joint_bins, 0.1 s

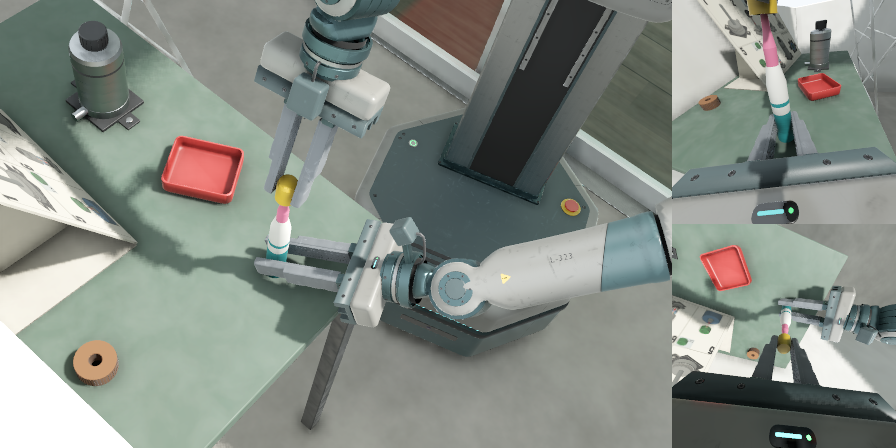R joints 91 48 -81 110 -104 92 -112, 650 -272 192, 33 -4 -94, 13 99 0, 24. L joints 83 0 -122 66 31 22 -124, 653 -281 30, 4 -93 -36, -100 -5 0, 26. Torso joints 653. Camera 1134 -122 933, -53 -9 -84, -37 92 13

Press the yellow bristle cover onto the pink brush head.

128 128 128 128 128 128 128 1 128 128 128 128 128 128 128 0 128
